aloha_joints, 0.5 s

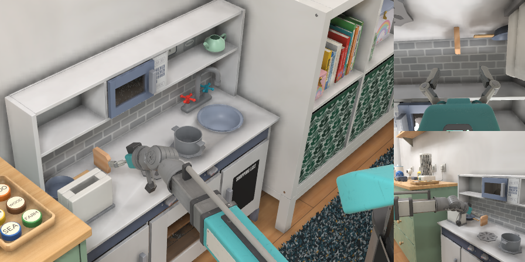R joints 62 40 90 29 -33 -32, 489 -658 99, 61 -62 -50, 71 70 -1, 70. Torso joints 222. Camera 406 808 1326, -7 -79 -61, -100 5 5
[1.080, 0.040, 0.090, 0.514, -0.570, -0.562, 1.00, 0.222]

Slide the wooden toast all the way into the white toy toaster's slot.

[1.080, 0.040, 0.090, 0.516, -0.567, -0.564, 1.00, 0.213]
